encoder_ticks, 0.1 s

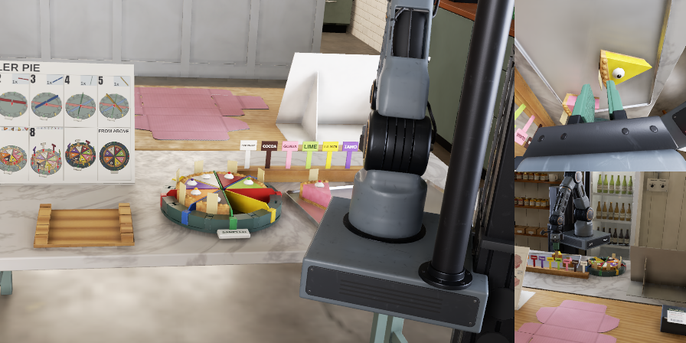R joints 81 20 132 0 29 63, 110 -328 104, 0 0 -100, -58 82 0, 22. Torso joints 524. Base. Camera 0 1353 721, 21 -91 -36, -96 -26 8
2974,2272,3547,2049,2372,2770,22,524,0,0,2048

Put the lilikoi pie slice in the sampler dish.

2974,2300,3547,2049,2346,2769,22,524,0,0,2048
